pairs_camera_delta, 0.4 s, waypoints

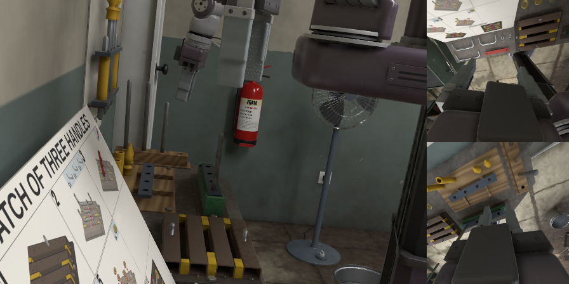R -75 -118 1230, -28 93 25, 15 -21 97, 31. L 34 -83 589, -14 96 23, 29 -18 94, 94. Camera 386, 13 -97 -23

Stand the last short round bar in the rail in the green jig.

R: position x=-48 y=+0 z=+105 rotation rx=-2.2 ry=+15.7 rz=+4.5 | L: position x=+0 y=+0 z=+0
